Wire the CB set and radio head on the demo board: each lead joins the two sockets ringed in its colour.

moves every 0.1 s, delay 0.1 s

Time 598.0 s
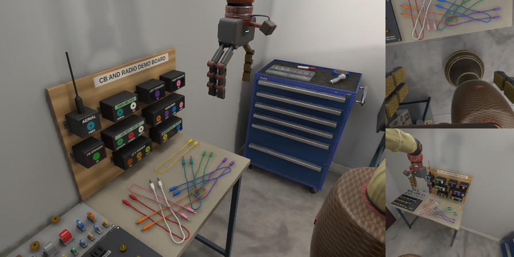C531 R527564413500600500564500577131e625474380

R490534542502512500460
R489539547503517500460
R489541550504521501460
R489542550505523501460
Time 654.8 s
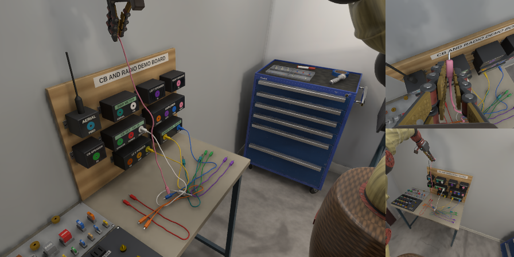C531 R447532441464579550581500559010e575495387

hold
hold
hold
hold
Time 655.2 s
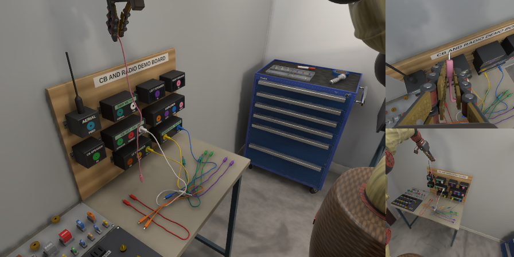C531 R447532441464579550581500559010e575495387

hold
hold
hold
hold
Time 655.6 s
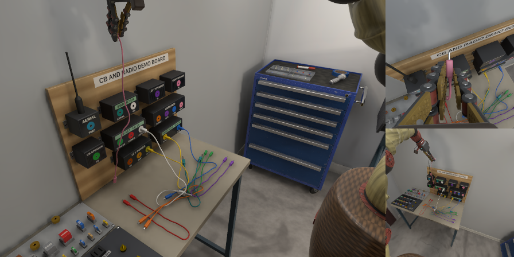C531 R447532441464579550581500559010e575495387

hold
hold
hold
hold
